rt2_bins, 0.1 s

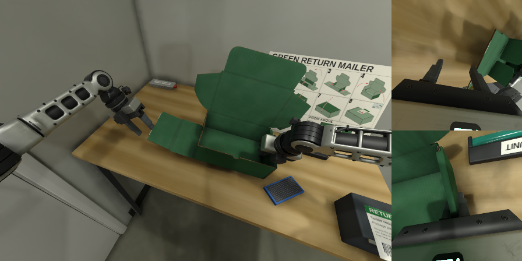R 449 -240 874, 39 8 -92, -21 -96 -18, 9. L 516 196 923, -8 -48 -88, -15 -86 48, 64. Base. Head 1 47. Camera 119 2 1348, 68 1 -73, 2 -100 0

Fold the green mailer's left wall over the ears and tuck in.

0 128 129 127 123 128 128 254 127 124 130 118 131 128 105 128 128 128 128 128
